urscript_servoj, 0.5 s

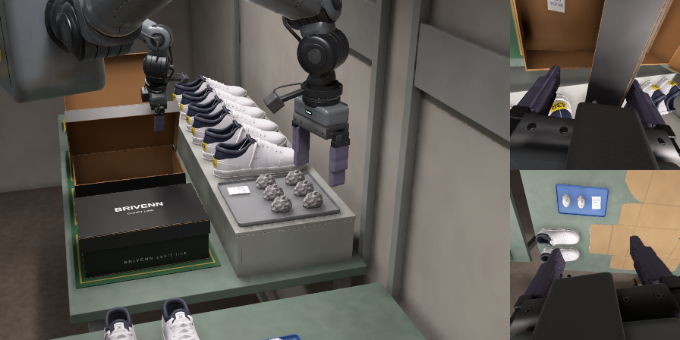R joints 2 117 -13 122 -66 17 122, 331 -489 521, 0 0 -100, 0 -100 0, 94. L joints 77 61 -110 93 -67 -33 -72, 444 502 292, 12 43 -90, 23 86 45, 94. Torso joints 770. Base. Camera -319 -1342 1004, 47 78 -42, 85 -52 0
servoj([0.0268, 2.0422, -0.2338, 2.1238, -1.1498, 0.2954, 2.1252]) # right
rq_move(0) # right
servoj([1.3431, 1.0731, -1.9206, 1.6235, -1.1656, -0.5792, -1.2500]) # left
rq_move(1) # left
set_torso([0.770])
set_base([0.000, 0.000, 0.0000])

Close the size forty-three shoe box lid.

servoj([0.0285, 2.0420, -0.2350, 2.1241, -1.1492, 0.2959, 2.1251]) # right
servoj([1.1230, 0.7533, -1.9894, 1.4269, -1.1772, -0.8391, -0.9786]) # left
set_base([0.000, 0.000, 0.0002])
